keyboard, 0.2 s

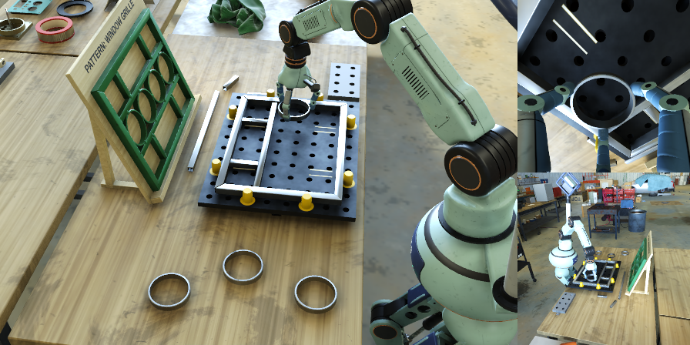R 95 1017 1430, 0 100 0, -99 0 -12, 88, tips 0 -54 146, 45 25 146, -45 25 146. Base. Camera 1098, 0 67 75, 100 1 0

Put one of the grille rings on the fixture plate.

> a1 f4 s1 x15
